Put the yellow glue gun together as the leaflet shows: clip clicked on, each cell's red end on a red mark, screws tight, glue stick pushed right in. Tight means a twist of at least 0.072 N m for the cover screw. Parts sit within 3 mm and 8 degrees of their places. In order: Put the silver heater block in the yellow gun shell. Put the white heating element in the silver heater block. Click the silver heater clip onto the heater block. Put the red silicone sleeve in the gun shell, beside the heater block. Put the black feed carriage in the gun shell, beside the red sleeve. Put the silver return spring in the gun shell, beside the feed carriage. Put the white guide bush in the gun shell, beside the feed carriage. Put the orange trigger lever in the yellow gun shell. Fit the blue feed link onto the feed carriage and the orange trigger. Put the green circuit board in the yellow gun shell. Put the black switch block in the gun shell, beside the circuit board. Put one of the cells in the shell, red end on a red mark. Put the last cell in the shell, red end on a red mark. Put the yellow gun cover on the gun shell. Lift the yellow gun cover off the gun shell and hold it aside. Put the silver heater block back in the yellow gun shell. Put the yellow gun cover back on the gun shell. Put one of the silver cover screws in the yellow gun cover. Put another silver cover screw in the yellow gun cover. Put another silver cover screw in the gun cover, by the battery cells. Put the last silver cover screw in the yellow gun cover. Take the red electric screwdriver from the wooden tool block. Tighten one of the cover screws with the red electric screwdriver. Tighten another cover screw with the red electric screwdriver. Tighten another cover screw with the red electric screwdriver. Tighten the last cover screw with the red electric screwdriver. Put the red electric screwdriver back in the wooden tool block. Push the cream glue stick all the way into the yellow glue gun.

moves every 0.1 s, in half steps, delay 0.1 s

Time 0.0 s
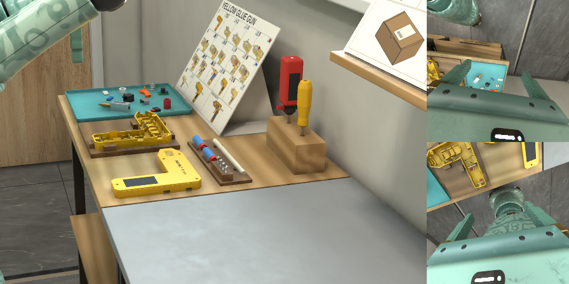C521 R430596607500600500521500402110e455547539 L376591707500600500479500598110e433558667

hold
L498498500
L494496499502496502500
R498498500 L486494500501492506500
L478490500502488511500
L469486501505482517500
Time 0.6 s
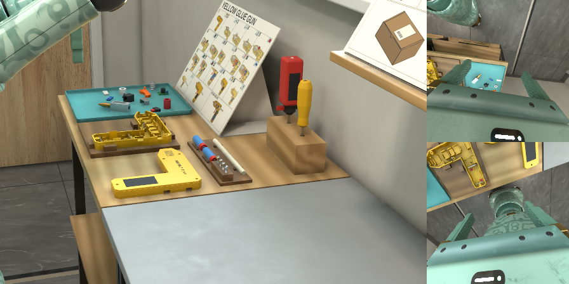C521 R431596607500600500521500402110e455547539 L375591707499600501477499597110e433558668

L464480498507476521500e502534527
L460472496508470524500e500542535
L457464493509466530500e502550535
L455458489513462534500e500556536
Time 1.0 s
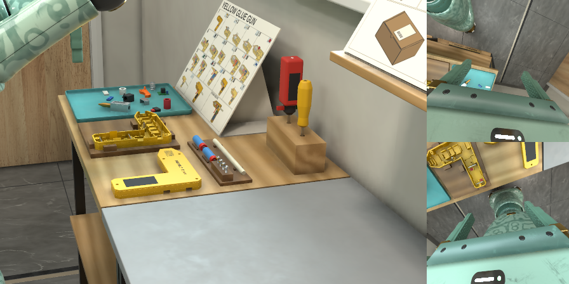C521 R430595607500600500521500402110e455547539 L367586706482598504460489591110e434565674

L456448483518458539500e493562543
L461438477521456544500e488568547
L471428469526452551500e482574548
L486422461531450556500e474578548
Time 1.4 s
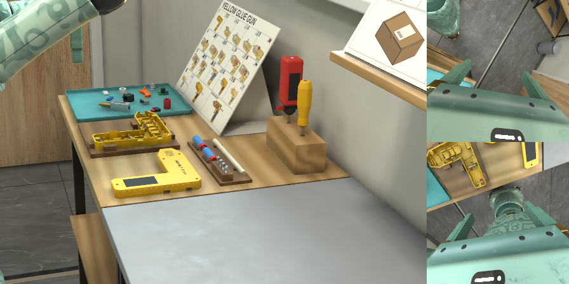C521 R430596607500600500521500402110e455547539 L358574702452588505441463571110e432578683

L503418454535450560500e466580549
L525418447542452566500e457582550
L550422441549452571500e445582552
L575434437554456576500e435580550
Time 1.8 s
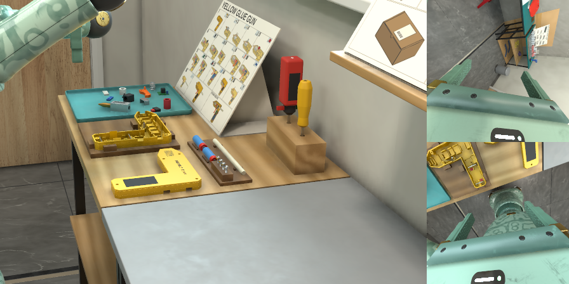C521 R430596607500600500521500402110e455547539 L360557692417555501448421532110e425596693

L596454435558460580500e426576547
L618480432565466588500e416570545
L632514434568474592500e408560542
L639550431567478598500e396548542
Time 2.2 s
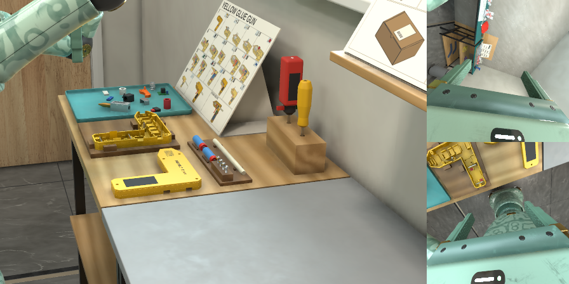C521 R430595607500600500521500402110e455547539 L381547678401499485504402481110e409612703

L628580409553452588500e385522544
L608592386533408546500e391488547
L601600391526382500500e402464543
L611612419533378473500e411450536
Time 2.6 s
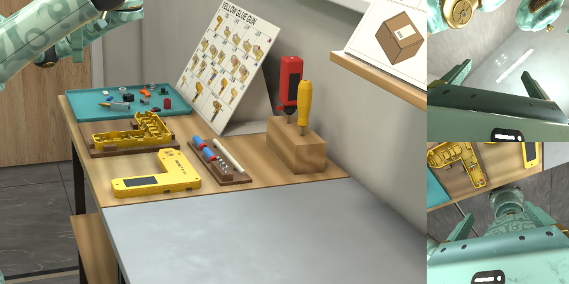C521 R430596607500600500521500402110e455547539 L410563659432456442569435468110e385618713

L621628457545386459500e416440531
L622642498559398451500e421432526
L615650539574410443500e428422519
L579642560586442433500e443422513
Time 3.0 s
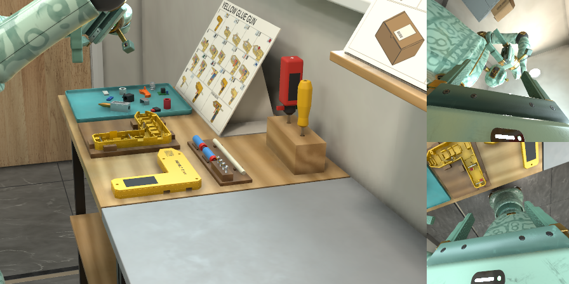C521 R430596607500600500521500402110e455547539 L432587649487487402564423502110e368606719

L516604541581494440500e479450507
L475566514566528458500e504478503
L464548508555538471500e516488501
L467544517553540476500e518492501
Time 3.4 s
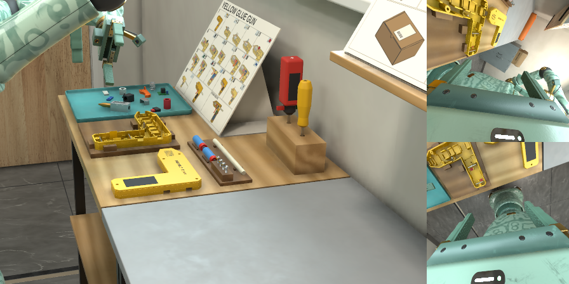C521 R431596607500600500520500402110e455547539 L442616658516543411522411461110e362596721

L473538526552538482500e520494501
L480532533549534484500e518494501
L486526538549530486500e518490501
L489520543546526489500e516486501
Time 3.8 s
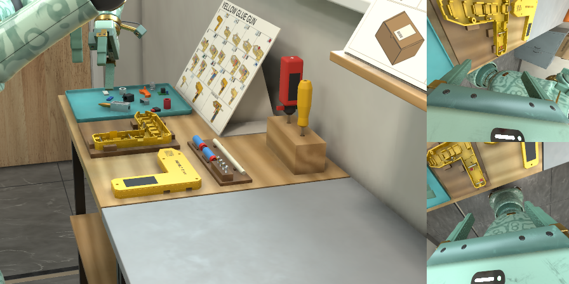C521 R430596607500600500521500402110e455547539 L436624663503570429497429430110e365594721

L495512546544524491500e516486501
L497506544540520492500e514486500
L499500542537516494500e512486500
L501496543535514496500e512486500
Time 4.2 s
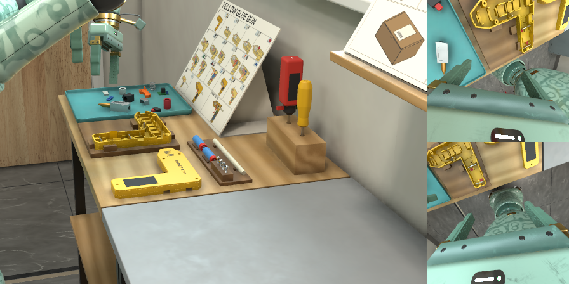C521 R430596607500600500521500402110e455547539 L434628674498591459475460412110e368591721

L499492540531512495500e512486498
L500490535529510497500e510490500
L501490531525506498500e508486499
L502488527521504497500
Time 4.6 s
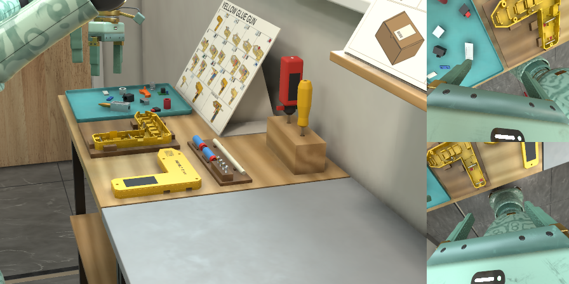C521 R430596607500600500521500402110e455547539 L434627683498598482466483408110e370588721

L502488523519504497500
L501490518514504498500
L500492514510502500500
L500494510508502499500
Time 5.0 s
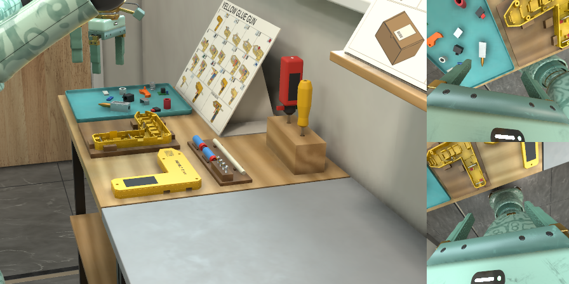C521 R430596607500600500521500402110e455547539 L434625688500600496463496407110e371586721

hold
hold
hold
L498498500 B501500501
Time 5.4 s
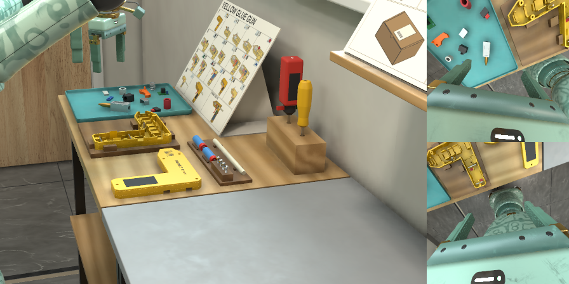C521 R430596607500600500521500402110e455547539 L434624690500600500462500408110e372585721

B505499504
B509498509
B514497513
B517496515
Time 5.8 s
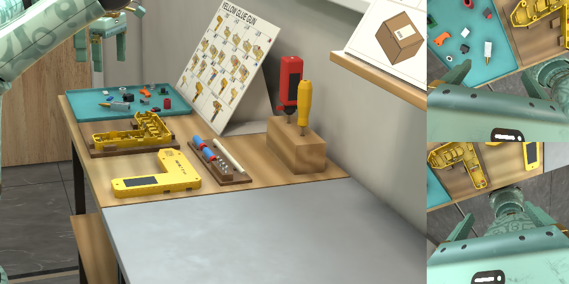C521 R432595608500600500522500402110e458547541 L435624691500600500463500407110e372585721

B519496517
B520496518
B519496518
B518496516
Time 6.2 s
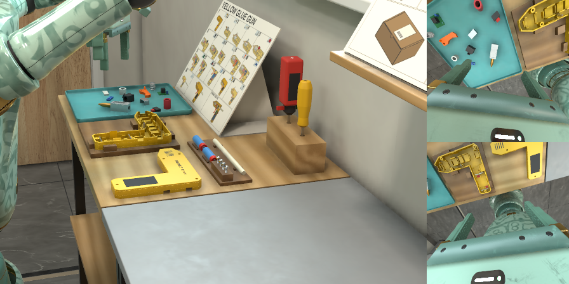C521 R440596613500600500528500404110e468547546 L438624696500600500468500405110e373585722

B515496513
B511497510
hold
hold
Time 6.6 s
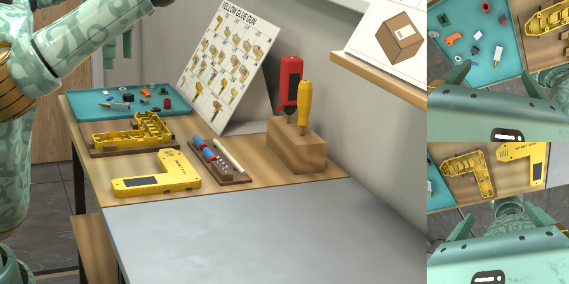C521 R445596616500600500531500405110e476547551 L439624699500600500472500404110e374585723

hold
hold
hold
hold
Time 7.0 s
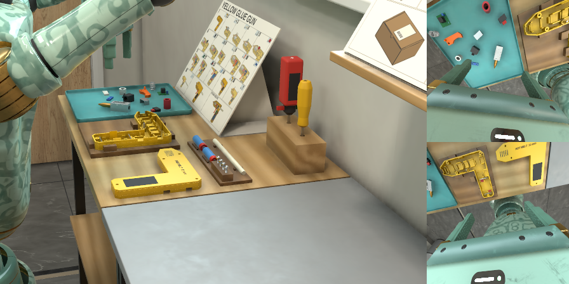C521 R444596616500600500531500405110e476547552 L439624699500600500472500404110e374585723

R501498496 L498500500500500500460
R509500485 L500514500500500500460
R519500473 L500532498500500500460
R532500453 L500550498500500500464
